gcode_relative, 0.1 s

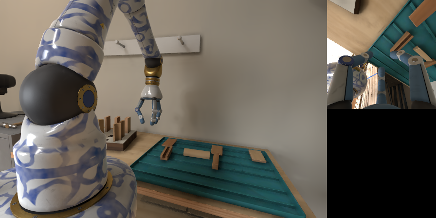R 461 21 162, -14 -1 -99, 18 -98 -1, 45, tips 0 -31 147, 27 15 146, -26 15 146. Base. Camera -142 -261 314, 93 34 -15, 35 -94 3

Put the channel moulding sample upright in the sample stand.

G91 G1 X-4.6 Y-19.5 Z-3.9 A-1.8 B0.3 C-7.0 S45.3
